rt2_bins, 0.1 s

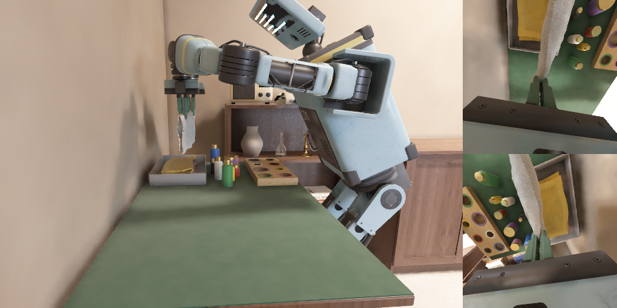R 568 -72 258, 0 0 -100, 100 0 0, 4. L 570 103 259, 0 0 -100, -100 -1 0, 4. Base. Camera 392 1112 338, 1 -98 -21, -100 -1 0

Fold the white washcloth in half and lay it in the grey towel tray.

0 131 125 126 128 126 129 255 131 125 126 128 126 129 255 128 128 128
